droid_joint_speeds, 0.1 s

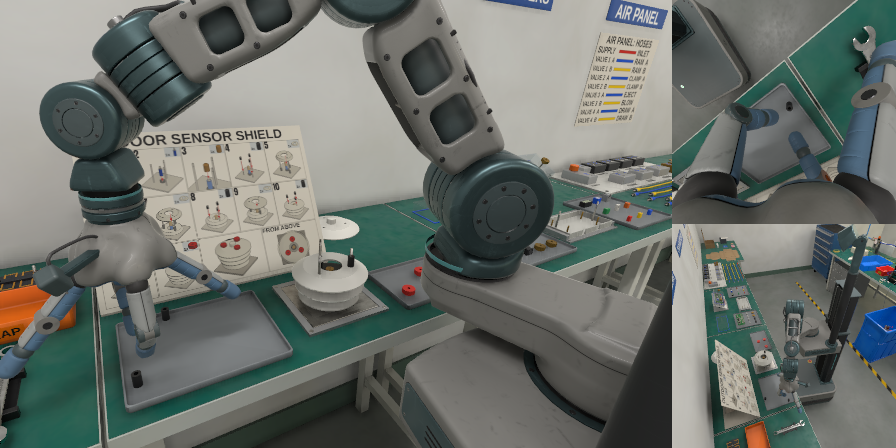R joints -29 -46 28 98 0 54 57, 313 470 82, 0 -1 -100, 95 31 0, 26, tips 0 -23 158, 124 0 138, 0 22 157, -124 0 138. Torso joints 538. Base. Camera -136 396 411, 85 -34 -40, -35 -94 5

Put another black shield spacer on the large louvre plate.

[-0.04, 0.01, 0.26, 0.02, 0.00, -0.27, 0.03, 0.83, 0.000, 0.000, 0.000, 0.000, 0.000, 0.000, 0.000, 0.000, 0.000, 0.000, 0.000, 0.000, 0.000, 0.000, 0.000, 0.00]
